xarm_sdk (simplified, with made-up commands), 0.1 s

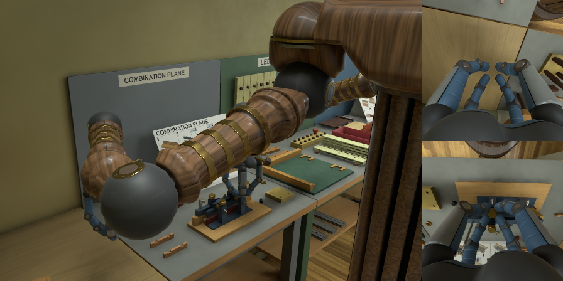R 464 75 109, -2 0 -100, 60 80 -1, 21, tips 0 -21 180, 20 -2 179, 2 19 179, -20 0 178. L 398 573 169, 0 0 -100, -47 -88 0, 25, tips 0 22 179, 23 0 179, 0 -23 179, -22 0 179. Base. Camera -451 874 728, 76 -55 -33, -58 -81 1
right.set_servo_cartesian([464.5, 74.6, 109.3, -179.2, -0.6, 143.3])
right.set_gripper_position(90)
right.move_thumb(0.0, -21.3, 180.2)
right.move_index(20.3, -1.9, 179.2)
right.move_middle(1.7, 19.1, 178.7)
right.move_ring(-20.3, -0.1, 177.9)
left.set_servo_cartesian([398.4, 572.7, 169.4, 179.9, 0.0, -28.0])
left.set_gripper_position(109)
left.move_thumb(0.0, 22.1, 178.8)
left.move_index(22.7, 0.1, 179.0)
left.move_middle(0.2, -22.5, 178.9)
left.move_ring(-22.4, 0.2, 179.0)
base.move(0.0, 0.0, 0.0)

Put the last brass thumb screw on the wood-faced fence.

right.set_servo_cartesian([465.8, 74.2, 107.8, -179.3, -0.5, 143.2])
right.set_gripper_position(103)
right.move_thumb(0.0, -22.7, 179.2)
right.move_index(21.2, -0.9, 178.2)
right.move_middle(0.7, 21.6, 178.7)
right.move_ring(-22.6, -0.1, 178.0)
left.set_servo_cartesian([398.5, 572.8, 169.4, 179.9, 0.0, -28.0])
left.set_gripper_position(110)
left.move_thumb(0.0, 22.4, 179.0)
left.move_index(22.6, 0.1, 179.0)
left.move_middle(0.2, -22.4, 179.0)
base.move(0.0, 0.1, 0.0)
